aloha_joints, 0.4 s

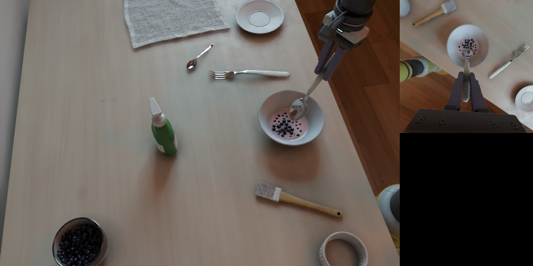R joints 16 -1 35 102 14 44 83, 344 -56 165, 5 16 -99, 94 -33 0, 14. Camera 274 498 828, 31 -37 -88, -85 -52 -7
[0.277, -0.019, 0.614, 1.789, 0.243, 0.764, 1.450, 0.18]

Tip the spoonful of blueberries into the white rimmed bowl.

[0.277, -0.019, 0.614, 1.789, 0.243, 0.764, 1.450, 0.00]
